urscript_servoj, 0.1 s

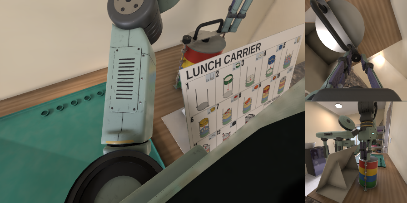R joints 28 118 74 64 70 115 29, 463 -498 232, 0 0 -100, 78 -62 0, 25. Torso joints 618. Base. Head -33 55. Camera 216 -39 436, 48 -31 -82, -54 -84 0
servoj([0.4896, 2.0593, 1.2929, 1.1084, 1.2202, 2.0121, 0.4984])
rq_move(203)
set_torso([0.618])
set_base([0.000, 0.000, 0.0000])
set_head([-0.5758, 0.9582])

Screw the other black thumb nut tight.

servoj([0.4896, 2.0592, 1.2921, 1.1088, 1.2205, 2.0126, 0.5059])
rq_move(171)
set_base([0.000, 0.000, -0.0002])
